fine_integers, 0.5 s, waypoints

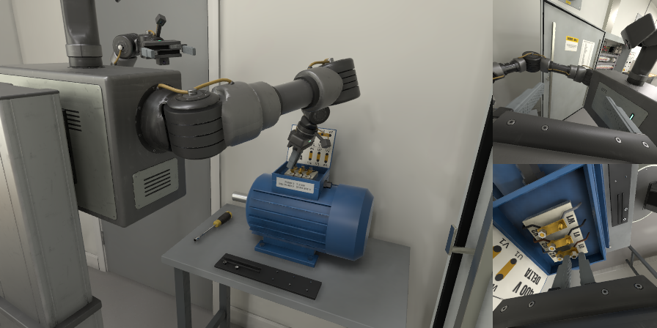R 648 -209 309, 1 32 -95, -100 4 0, 15. L 370 61 673, -46 -89 -7, -88 46 -6, 110. Base. Camera -394 -632 701, 81 47 -33, 51 -86 2
64803,-20874,30946,-20006,20765,3327,1504,36997,6086,67293,8450,-14923,8715,11000,0,0,0

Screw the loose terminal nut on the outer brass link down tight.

64754,-21225,30311,-21599,22340,502,1560,36962,6076,67297,8449,-14926,8717,11000,-2,0,-2
